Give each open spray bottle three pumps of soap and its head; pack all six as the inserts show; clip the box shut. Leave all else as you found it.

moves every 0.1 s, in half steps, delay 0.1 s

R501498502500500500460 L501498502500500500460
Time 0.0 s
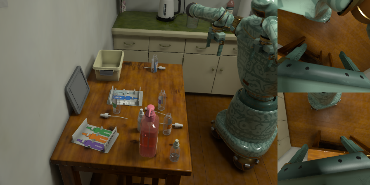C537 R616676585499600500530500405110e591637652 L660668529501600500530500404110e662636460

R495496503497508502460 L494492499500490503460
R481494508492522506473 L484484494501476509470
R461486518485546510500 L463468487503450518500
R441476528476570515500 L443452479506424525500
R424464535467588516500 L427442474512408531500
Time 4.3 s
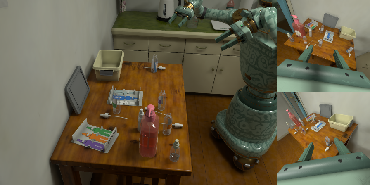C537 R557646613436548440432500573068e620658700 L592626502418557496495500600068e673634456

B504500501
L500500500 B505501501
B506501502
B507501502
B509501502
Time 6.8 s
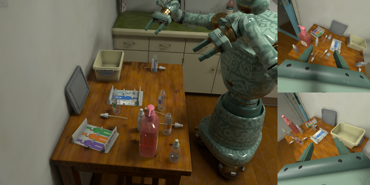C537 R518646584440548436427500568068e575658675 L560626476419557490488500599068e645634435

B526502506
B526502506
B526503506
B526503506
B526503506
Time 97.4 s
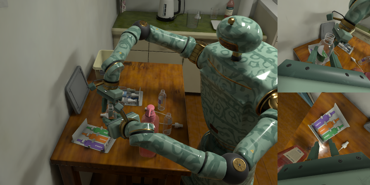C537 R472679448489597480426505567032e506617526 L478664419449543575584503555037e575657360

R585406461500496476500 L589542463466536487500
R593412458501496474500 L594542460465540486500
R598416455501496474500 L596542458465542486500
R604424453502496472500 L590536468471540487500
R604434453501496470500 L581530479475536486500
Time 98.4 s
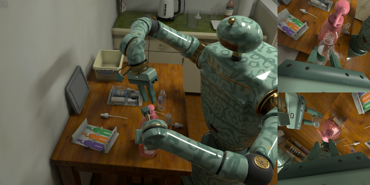C537 R515649429531593483431535563032e512607509 L513679411496577563600500505037e583646352

R504506499499500498500 L501498509
R500500500
hold
hold
hold
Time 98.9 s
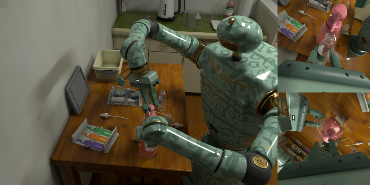C537 R516651429533593483431536563032e511608509 L513679413497577563600500505037e582647353

hold
R503504500500500500469 L499504498
R504506499 L496508498
R503504498
R502504499 L500502500
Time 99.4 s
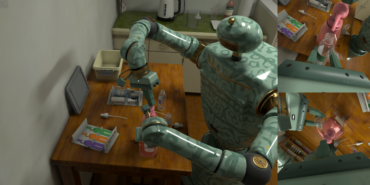C537 R517652428533593483431536563000e511609509 L513680413497577564600500505037e582647353

R503520500
R503538500e494510502
R501540502
R501536502
R501532502
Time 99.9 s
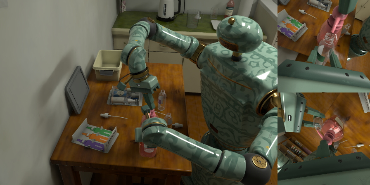C537 R517657428533593482431537563000e510610510 L513680413497577563600500505037e582647353

R501528502
R501524502
hold
hold
hold
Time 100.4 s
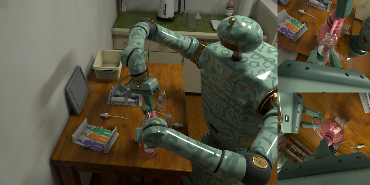C537 R517658428533593481431537563000e510611510 L513680413496577563600500505037e582647353

hold
L497500500
hold
hold
hold
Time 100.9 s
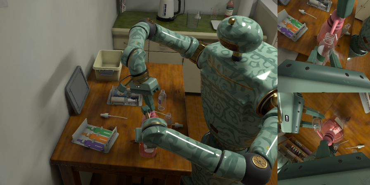C537 R517658428533593481431537563000e510611510 L513681413496577563600500505037e582647353

hold
R501500502 L497498500
R501480502504500499500
R501468502
R501476502
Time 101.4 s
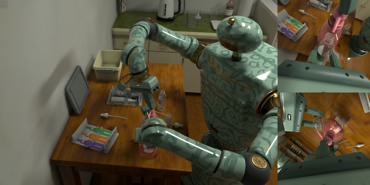C537 R517656428533593482432537563000e510610509 L512680413497577563600500505037e581647353

R501504502
R503534500
R501542502
R500540500
R500534500
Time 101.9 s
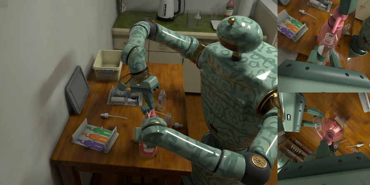C537 R517657428533593483432536563000e510610509 L513680413496577563600500505037e581647353

R500530500
hold
R500522500
R500502500
R500480500
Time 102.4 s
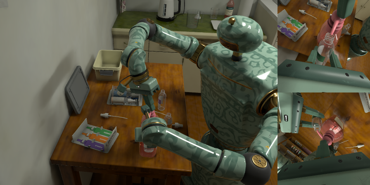C537 R517658428533593482432537563000e510611509 L513680413496577563600500505037e581647353

R500468500
R500474500
R502504499
R503532500
R501542502
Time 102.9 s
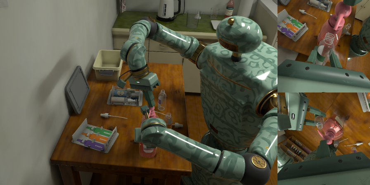C537 R517655428533593483431536563000e510610509 L512680413497577563600500505037e581647353

R501540502
R501534502
R501530502
hold
R501522502
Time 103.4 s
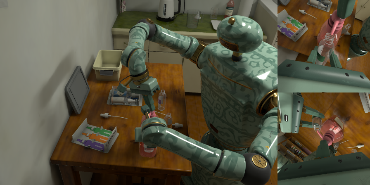C537 R517658428533593482431537563000e509611510 L513680413496577563600501505037e582647353

R501502502
R501480502
R501468502
R501470502
R501480502
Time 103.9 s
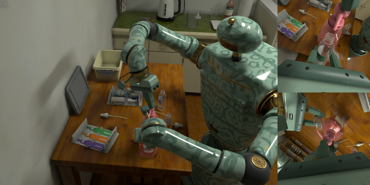C537 R517654428533593483432536563000e511609509 L512680413497577563600500505037e581647353

hold
hold
hold
hold
hold
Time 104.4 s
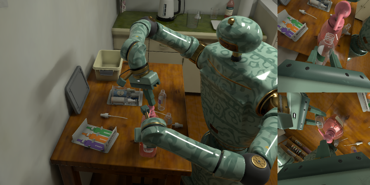C537 R517652428533593483432536563000e511608509 L512680413497577563600500505037e582647353

L503500500
hold
L503500500
hold
hold
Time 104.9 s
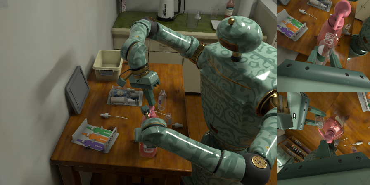C537 R517652428533593483432536563000e511608509 L513680413497577563600500505037e582647353

hold
R498492504501502502540 L500500497
R491486511503506500540 L501500492
R473492527508514501530 L501500484
R454506545513524501500 L499498481500498500500
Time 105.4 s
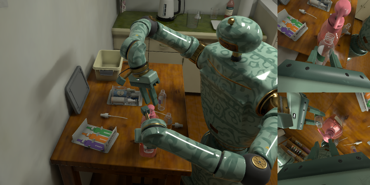C537 R515650430533593484433535566046e512607510 L513681412497577563600500505037e582647352

R435528564517532503500e496496540 L495492479501494502500
R424544576520536503500 L493484480501490504500
R421554579520536503500 L492470486503484508500
R423558578518536504500 L488456494504478509500
R423562575516534506500 L485444503507472513500
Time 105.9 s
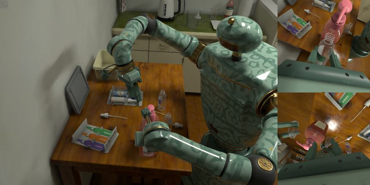C537 R497660447527596489456522587046e509609521 L511676407488576564599504514037e586646350

R425566574513532505500 L484432509507466517500
R428570571513530505500 L485426513510464517500
R430574570513530505500 L485424513512464516500
R433580568515532507500 L485426513512466516500
R437584563513532508500 L487428512512468516500
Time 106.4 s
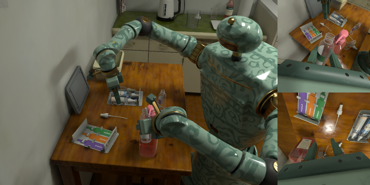C537 R479676464521598494480510597046e506616528 L507660409461568562590514541037e591644347

R443584558510530507500 L489438508510472515500
R448580552509528506500 L492448506511476512500
R462564537508520504500 L493464505507484507500
R477542524505514504500e493528505 L497476502503490505500
R491518511e496516505
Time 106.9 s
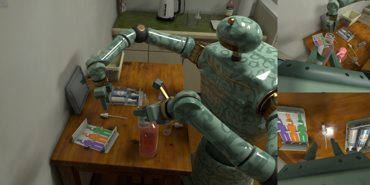C537 R465697478516599498505501600046e503626531 L504646411440558556576519562037e593642345

Re498508504 L501496502
R500498500501500502500
hold
L503498500
hold
